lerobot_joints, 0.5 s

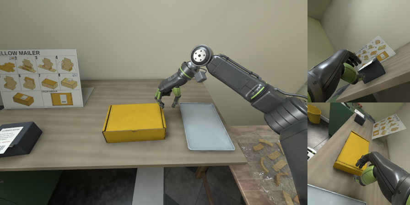R joints 81 33 -66 83 102 -81 -32, 506 -85 991, -7 -3 -100, 14 99 -4, 30, tips 15 25 124, 23 69 125, 6 70 125, -10 40 66, -22 39 60. L joints 108 142 -130 117 40 27 22, 297 524 946, 86 8 -50, -49 -5 -87, 34, tips 15 -23 124, 21 -72 125, 4 -71 125, -12 -72 121, -27 -74 109. Torso joints 377. Base. Head -3 41. Camera 104 -3 1355, 75 -4 -66, -5 -100 0
{"right_j1.pos": 81.4, "right_j2.pos": 33.0, "right_j3.pos": -66.2, "right_j4.pos": 82.8, "right_j5.pos": 102.3, "right_j6.pos": -80.6, "right_j7.pos": -32.4, "right_grip.pos": 31, "right_thumb_x.pos": 15.3, "right_thumb_y.pos": 24.8, "right_thumb_z.pos": 124.5, "right_index_x.pos": 23.3, "right_index_y.pos": 69.3, "right_index_z.pos": 125.2, "right_middle_x.pos": 6.4, "right_middle_y.pos": 69.6, "right_middle_z.pos": 125.0, "right_ring_x.pos": -9.7, "right_ring_y.pos": 40.1, "right_ring_z.pos": 66.2, "right_little_x.pos": -21.7, "right_little_y.pos": 39.1, "right_little_z.pos": 59.8, "left_j1.pos": 107.7, "left_j2.pos": 142.0, "left_j3.pos": -129.8, "left_j4.pos": 117.3, "left_j5.pos": 40.4, "left_j6.pos": 27.0, "left_j7.pos": 22.0, "left_grip.pos": 35, "left_thumb_x.pos": 14.9, "left_thumb_y.pos": -22.8, "left_thumb_z.pos": 123.9, "left_index_x.pos": 21.1, "left_index_y.pos": -71.6, "left_index_z.pos": 125.4, "left_middle_x.pos": 4.2, "left_middle_y.pos": -71.3, "left_middle_z.pos": 124.9, "left_ring_x.pos": -12.2, "left_ring_y.pos": -72.0, "left_ring_z.pos": 121.5, "left_little_x.pos": -27.5, "left_little_y.pos": -74.1, "left_little_z.pos": 109.2, "t1.pos": 377.4, "forward.pos": 0.0, "left.pos": 0.0, "turn_left.pos": 0.0, "pan.pos": -3.1, "tilt.pos": 41.0}

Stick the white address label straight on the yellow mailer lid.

{"right_j1.pos": 81.4, "right_j2.pos": 33.0, "right_j3.pos": -66.2, "right_j4.pos": 82.7, "right_j5.pos": 102.3, "right_j6.pos": -80.6, "right_j7.pos": -32.4, "right_grip.pos": 31, "right_thumb_x.pos": 15.4, "right_thumb_y.pos": 24.5, "right_thumb_z.pos": 124.5, "right_index_x.pos": 23.8, "right_index_y.pos": 69.7, "right_index_z.pos": 126.0, "right_middle_x.pos": 6.3, "right_middle_y.pos": 69.4, "right_middle_z.pos": 125.8, "right_ring_x.pos": -9.7, "right_ring_y.pos": 40.0, "right_ring_z.pos": 66.3, "right_little_x.pos": -21.5, "right_little_y.pos": 39.1, "right_little_z.pos": 59.9, "left_j1.pos": 110.5, "left_j2.pos": 140.2, "left_j3.pos": -131.6, "left_j4.pos": 116.0, "left_j5.pos": 41.5, "left_j6.pos": 25.8, "left_j7.pos": 20.5, "left_grip.pos": 35, "left_thumb_x.pos": 15.0, "left_thumb_y.pos": -22.6, "left_thumb_z.pos": 123.9, "left_index_x.pos": 21.7, "left_index_y.pos": -71.2, "left_index_z.pos": 125.1, "left_middle_x.pos": 4.2, "left_middle_y.pos": -71.4, "left_middle_z.pos": 124.9, "left_ring_x.pos": -12.2, "left_ring_y.pos": -71.9, "left_ring_z.pos": 121.4, "left_little_x.pos": -27.5, "left_little_y.pos": -74.0, "left_little_z.pos": 109.2, "t1.pos": 376.8, "forward.pos": 0.0, "left.pos": 0.0, "turn_left.pos": 0.0, "pan.pos": -3.0, "tilt.pos": 40.8}
